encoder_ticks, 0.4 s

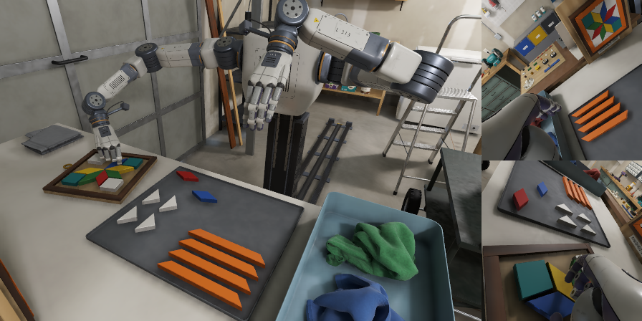R joints 61 78 -81 79 127 -57 -77, 485 -463 39, -3 2 -100, 49 87 0, 30, tips 16 15 107, 16 78 108, 6 44 74, -10 40 64, -22 40 58. L joints 102 38 -73 112 72 -98 70, 525 113 359, 0 0 -100, -100 0 0, 96, tips 15 12 123, 21 -106 124, 4 -106 125, -13 -107 122, -28 -104 102. Torso joints 686. Base. Camera 1102 347 608, -77 -37 -52, -45 89 3
2738,2933,1131,2952,3490,1402,1177,30,16,15,107,16,78,108,6,44,74,-10,40,64,-22,40,58,3203,2482,1218,3326,2866,934,2844,96,15,12,123,21,-106,124,4,-106,125,-13,-107,122,-28,-104,102,686,0,0,2048

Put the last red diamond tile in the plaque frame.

2733,2997,1114,3192,3330,1580,1488,30,17,15,107,16,78,108,6,44,74,-10,41,66,-21,39,59,3203,2482,1218,3325,2866,934,2843,96,15,12,123,21,-106,124,4,-106,125,-13,-107,122,-28,-104,102,686,0,0,2048
